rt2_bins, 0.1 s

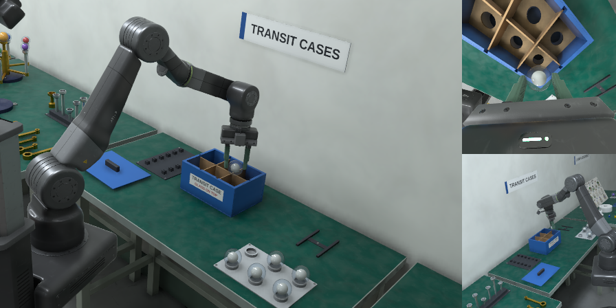R 513 -331 958, -10 -4 -99, 45 -89 -1, 49. Base. Camera -907 -827 1729, 84 31 -44, 39 -91 11

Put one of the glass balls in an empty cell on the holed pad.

0 128 128 123 128 128 128 155 128 128 128
